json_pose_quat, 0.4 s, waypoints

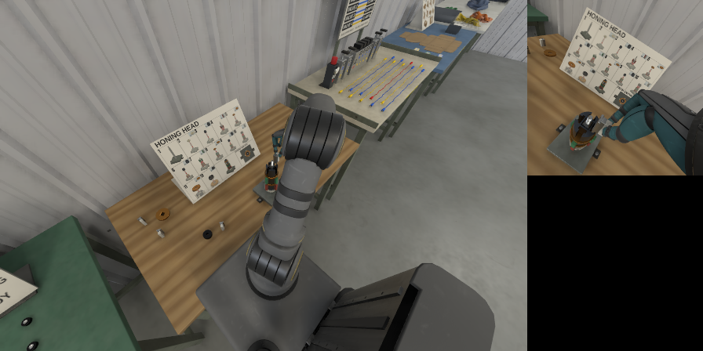R 315 -303 222, -14 29 -95, 99 1 -14, 1, tips 12 28 105, 14 45 106, 6 37 54. Base. Camera -9 105 760, 42 -43 -80, -72 -70 0
{"arm": {"position": [0.315, -0.303, 0.222], "rotation": [0.151, -0.703, -0.693, -0.052], "gripper": 0.001, "thumb": [0.012, 0.028, 0.105], "index": [0.014, 0.045, 0.106], "middle": [0.006, 0.037, 0.054]}, "base": [0.000, 0.000, 0.000]}

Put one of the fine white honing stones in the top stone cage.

{"arm": {"position": [0.316, -0.301, 0.219], "rotation": [0.152, -0.702, -0.694, -0.051], "gripper": 0.000, "thumb": [0.014, 0.038, 0.103], "index": [0.015, 0.037, 0.104], "middle": [0.006, 0.037, 0.053]}}
